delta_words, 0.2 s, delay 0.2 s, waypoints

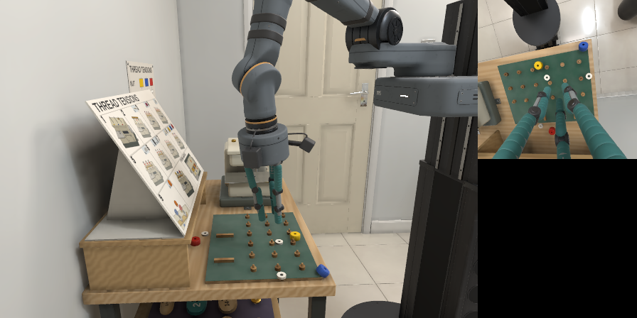R 67 303 636, 11 99 12, 56 4 -83, 29. Base. Camera 413, -1 26 96, 100 2 0

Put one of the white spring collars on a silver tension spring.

R right 9 down 35 near 71 tipnear 6 cw 10 tipleft 7
